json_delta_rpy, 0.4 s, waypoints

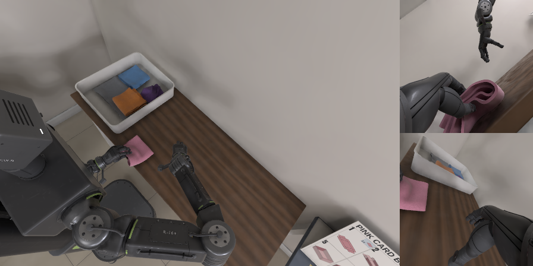R 431 -120 924, 5 5 -100, 66 75 7, 78, tips 12 -6 104, 18 85 105, 3 84 105, -10 85 102, -23 84 88. L 286 66 847, 80 -13 -59, -58 10 -81, 8, tips 13 -27 105, 18 -47 107, 3 -47 106, -11 -41 103, -23 -40 92. Base. Camera 188 -357 1828, 40 24 -89, 70 -70 13

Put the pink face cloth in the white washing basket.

{"right": {"position": {"x": -0.1, "y": 0.0, "z": 0.0}, "thumb": {"thumb_x": 0.1, "thumb_y": 0.0, "thumb_z": 0.0}, "index": {"index_x": 0.0, "index_y": -0.6, "index_z": 0.0}, "middle": {"middle_x": 0.0, "middle_y": 0.0, "middle_z": -0.7}, "ring": {"ring_x": 0.1, "ring_y": -0.6, "ring_z": -0.1}, "little": {"little_x": -0.2, "little_y": 0.4, "little_z": -0.3}}, "left": {"position": {"x": 115.6, "y": 21.3, "z": 98.0}, "rotation": {"roll": 1.1, "pitch": 6.9, "yaw": -9.2}, "grip": 0.00, "thumb": {"thumb_x": 1.5, "thumb_y": -20.0, "thumb_z": -6.8}, "index": {"index_x": -1.1, "index_y": 12.7, "index_z": -4.2}, "middle": {"middle_x": 0.4, "middle_y": 6.9, "middle_z": -3.6}, "ring": {"ring_x": 0.7, "ring_y": 3.0, "ring_z": -1.5}, "little": {"little_x": 0.2, "little_y": -0.1, "little_z": -0.1}}}
